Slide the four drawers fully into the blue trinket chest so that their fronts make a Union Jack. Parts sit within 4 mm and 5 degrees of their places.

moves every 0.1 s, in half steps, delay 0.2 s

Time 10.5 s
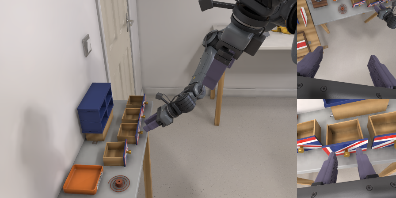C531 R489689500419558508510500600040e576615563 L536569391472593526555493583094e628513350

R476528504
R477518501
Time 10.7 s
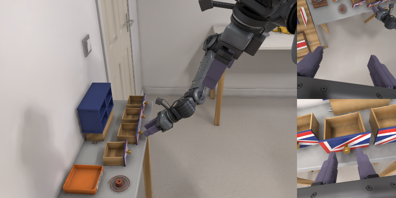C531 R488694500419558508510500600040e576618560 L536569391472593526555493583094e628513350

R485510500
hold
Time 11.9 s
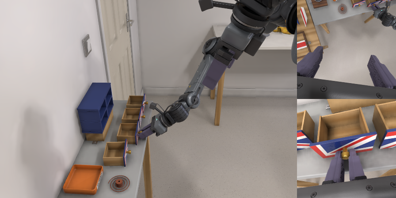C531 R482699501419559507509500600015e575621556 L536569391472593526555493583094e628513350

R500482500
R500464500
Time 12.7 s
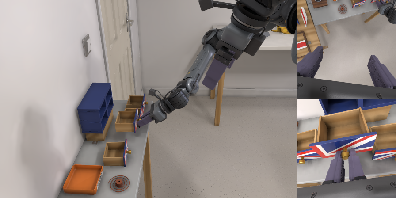C531 R481681503419559508510500600014e575613564 L536569391472593526555493583094e628513350

R479462584
R480466582
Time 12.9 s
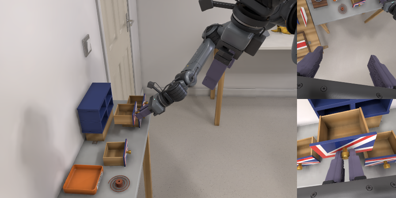C531 R480677508419558508510500599014e576608569 L536569391472593526555493583094e628513350

R483472573500502500500
R485476559
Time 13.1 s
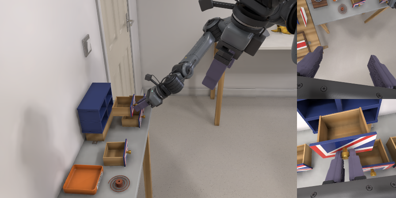C531 R477671520419558509511500599014e577602574 L536569391472593526555493583094e628513350

R482484537
R481492521
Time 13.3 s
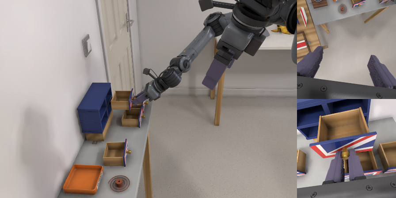C531 R476668528419559509512500599014e579597578 L536569391472593526555493583094e628513350

R488498508
hold
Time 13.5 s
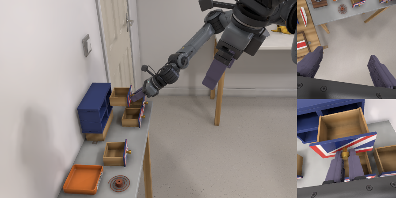C531 R474667531419559509512500599014e579594579 L536569391472593526555493583094e628513350

hold
hold
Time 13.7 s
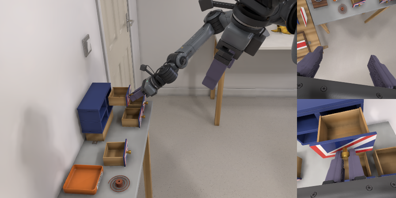C531 R473667532420559510512500599014e579594579 L536569391472593526555493583094e628513350

hold
R492500501
R484500503
R480498502
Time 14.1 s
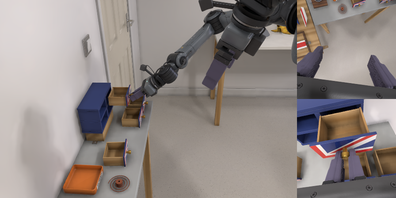C531 R473667532420559510512500599014e579594579 L536569391472593526555493583094e628513350

R480498502
R478500503
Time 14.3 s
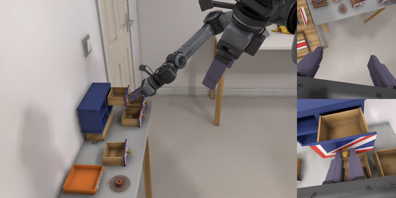C531 R471667532420559509512500599014e578595578 L536569391472593526555493583094e628513350

R476500504
R473498502
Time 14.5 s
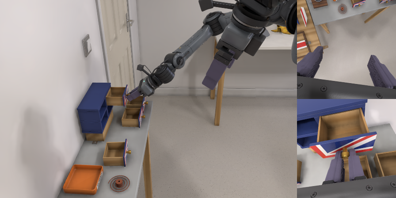C531 R469667532420559509512500599014e578596577 L536569391472593526555493583094e628513350

R472498503
R464498505
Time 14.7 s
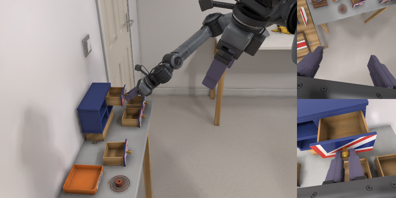C531 R466667533420559509512500599014e577597576 L536569391472593526555493583094e628513350

R458500505
R453500504
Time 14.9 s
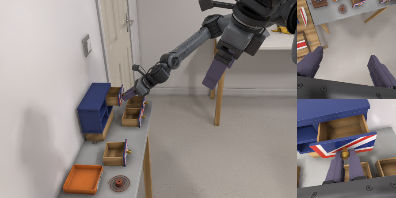C531 R463667533419559509512500599014e576599575 L536569391472593526555493583094e628513350

R453500504
R464500505
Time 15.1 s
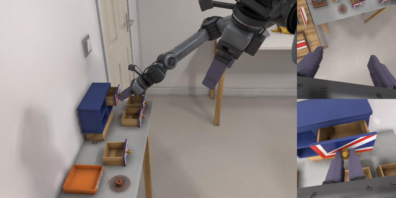C531 R458667534420559509512500599014e574601572 L536569391472593526555493583094e628513350

R476500504500500500525
R486500502
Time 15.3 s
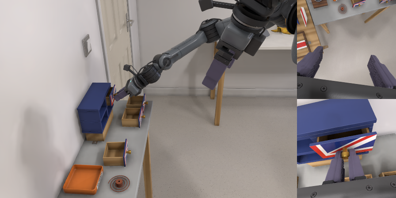C531 R452667534420559509512500599014e571603569 L536569391472593526555493583094e628513350

R494498500
hold
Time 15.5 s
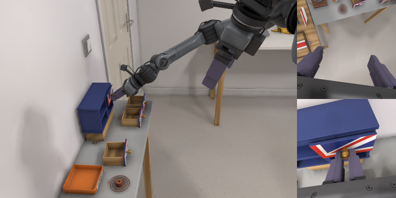C531 R450667535420559509512500599014e570603567 L536569391472593526555493583094e628513350

R496498501
hold
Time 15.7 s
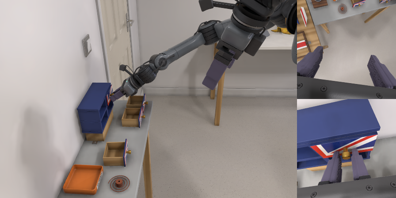C531 R449667535420559509512500599031e570604566 L536569391473593526555493583094e628513350

hold
hold
hold
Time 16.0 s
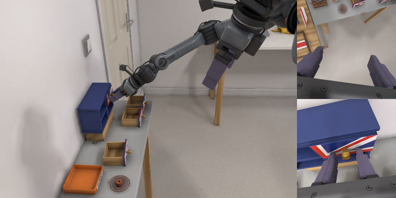C531 R449667535420559510512500599039e569604566 L536569391473593526555493583094e628513350

R516494499
R541492495
R570496495
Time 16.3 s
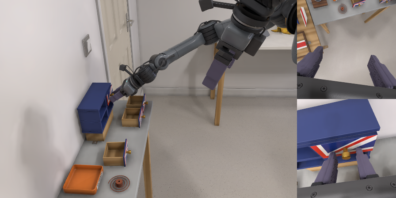C531 R449667535420559510512500599039e569604566 L536569391472593526555493583094e628513350

R587500491
R590524492
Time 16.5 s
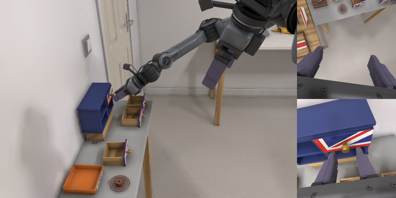C531 R453666534420559510512500599039e572602570 L535569391472593526555493583094e628513350

R582554493
R573574493
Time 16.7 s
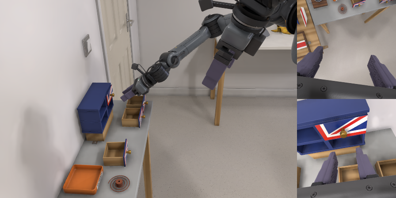C531 R465666533419558509512500599039e576598575 L536569391472593526555493583094e628513350

R565582498
R556580499
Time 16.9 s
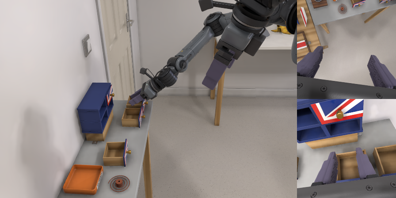C531 R474673532420559509512500599039e579597578 L536569391472593526555493583094e628513350

R547572497
R529558499
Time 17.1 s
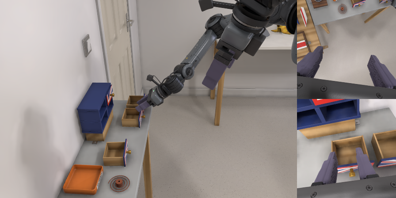C531 R481683532420559509512500599039e581599578 L536569391472593526555493583094e628513350

R513548500
R500540500
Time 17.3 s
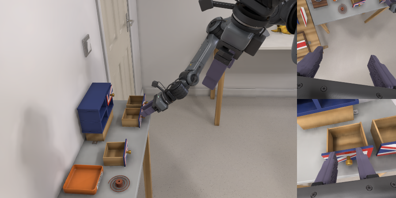C531 R485689532420559509512500599039e582603577 L536569391472593526555493583094e628513350

R494532502
R494518500
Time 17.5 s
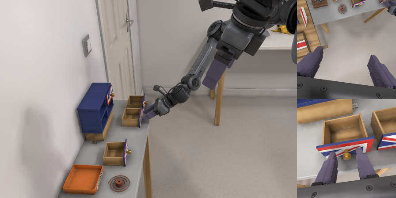C531 R487695532420559509512500599039e583607575 L536569391472593526555493583094e628513350

hold
hold
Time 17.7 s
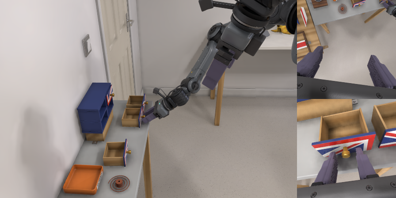C531 R486698532420559509512500599039e583609573 L536569391472593526555493583094e628513350

hold
R496502501500502500490
R492504501500502500460
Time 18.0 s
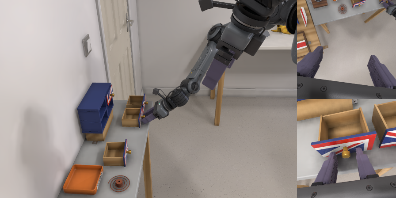C531 R486699532420559509512500599039e583610573 L536569391472593526555493583094e628513350

R494502500
hold
